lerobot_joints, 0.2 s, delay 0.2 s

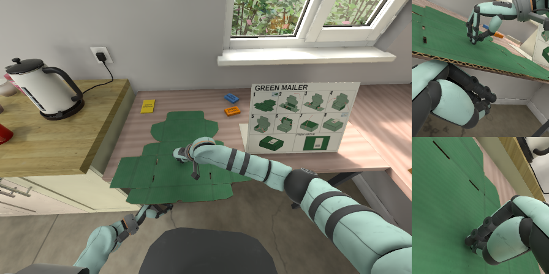R joints 53 12 -64 85 51 -57 18, 435 136 837, 20 5 -98, 31 95 11, 0, tips 9 36 101, 18 35 103, 3 42 106. L joints -32 23 -10 114 113 -41 -7, 249 153 813, 9 -94 -33, -99 -10 1, 0, tips 12 -38 99, 22 -43 106, 4 -39 104. Torso joints 283. Base. Head 4 46. Camera 113 6 1406, 63 5 -78, 7 -100 -1
{"right_j1.pos": 53.1, "right_j2.pos": 12.2, "right_j3.pos": -63.9, "right_j4.pos": 84.5, "right_j5.pos": 51.4, "right_j6.pos": -57.1, "right_j7.pos": 18.4, "right_grip.pos": 0, "right_thumb_x.pos": 9.2, "right_thumb_y.pos": 36.1, "right_thumb_z.pos": 100.9, "right_index_x.pos": 18.5, "right_index_y.pos": 34.6, "right_index_z.pos": 102.7, "right_middle_x.pos": 2.6, "right_middle_y.pos": 41.6, "right_middle_z.pos": 105.6, "left_j1.pos": -31.9, "left_j2.pos": 23.2, "left_j3.pos": -9.8, "left_j4.pos": 113.9, "left_j5.pos": 113.1, "left_j6.pos": -41.3, "left_j7.pos": -7.2, "left_grip.pos": 0, "left_thumb_x.pos": 12.1, "left_thumb_y.pos": -37.9, "left_thumb_z.pos": 99.4, "left_index_x.pos": 22.1, "left_index_y.pos": -42.6, "left_index_z.pos": 105.7, "left_middle_x.pos": 3.6, "left_middle_y.pos": -39.3, "left_middle_z.pos": 104.1, "t1.pos": 283.5, "forward.pos": 0.0, "left.pos": 0.0, "turn_left.pos": 0.0, "pan.pos": 4.2, "tilt.pos": 46.2}

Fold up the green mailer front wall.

{"right_j1.pos": 52.5, "right_j2.pos": 12.0, "right_j3.pos": -64.3, "right_j4.pos": 83.5, "right_j5.pos": 50.6, "right_j6.pos": -56.3, "right_j7.pos": 17.8, "right_grip.pos": 0, "right_thumb_x.pos": 9.2, "right_thumb_y.pos": 35.7, "right_thumb_z.pos": 101.6, "right_index_x.pos": 21.8, "right_index_y.pos": 42.4, "right_index_z.pos": 105.5, "right_middle_x.pos": 2.7, "right_middle_y.pos": 41.3, "right_middle_z.pos": 105.4, "left_j1.pos": -30.3, "left_j2.pos": 32.6, "left_j3.pos": -8.7, "left_j4.pos": 130.2, "left_j5.pos": 82.6, "left_j6.pos": -36.9, "left_j7.pos": 26.6, "left_grip.pos": 0, "left_thumb_x.pos": 8.6, "left_thumb_y.pos": -35.1, "left_thumb_z.pos": 100.3, "left_index_x.pos": 19.9, "left_index_y.pos": -40.8, "left_index_z.pos": 104.8, "left_middle_x.pos": 3.6, "left_middle_y.pos": -40.6, "left_middle_z.pos": 104.7, "t1.pos": 282.8, "forward.pos": 0.0, "left.pos": 0.0, "turn_left.pos": 0.0, "pan.pos": 4.2, "tilt.pos": 46.2}
